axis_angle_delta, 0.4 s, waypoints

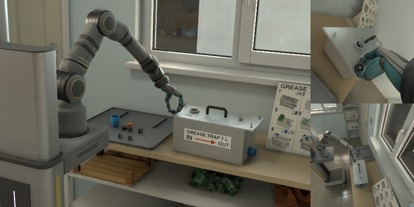R 504 -220 168, 0 -1 -100, 17 -99 1, 16, tips 5 23 103, 19 51 106, 3 51 105. Base. Camera -1105 -834 692, 88 38 -28, 41 -91 3

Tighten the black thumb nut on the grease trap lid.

position: 0.0 0.1 0.1; rotation: 0.03 0.02 -1.00 2.6; gripper: 0.1; thumb: 0.7 1.2 -0.3; index: -0.1 -0.9 -0.3; middle: 0.1 -0.4 -0.2
base: 0.0 0.0 0.0
